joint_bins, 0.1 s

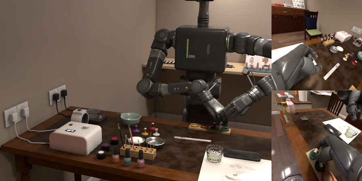R joints 40 9 -76 105 29 -61 55, 293 184 59, -28 35 -89, 78 62 0, 0, tips 15 36 124, 17 56 125, 6 45 63, -10 42 56, -22 41 51. L joints 82 63 -100 98 128 -26 4, 491 186 170, -18 -68 -71, -97 26 0, 19, tips 15 -23 124, 16 -71 126, 6 -43 74, -10 -40 66, -21 -38 59. Torso joints 296. Base. Camera 1889 291 662, -90 -33 -28, -35 94 0

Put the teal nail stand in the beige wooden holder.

128 128 128 128 128 128 128 0 128 128 128 128 128 128 128 128 128 128 128 128 128 128 128 128 128 128 128 128 128 128 51 128 128 128 128 128 128 128 128 128 128 128 128 128 128 128 128 128 128 128
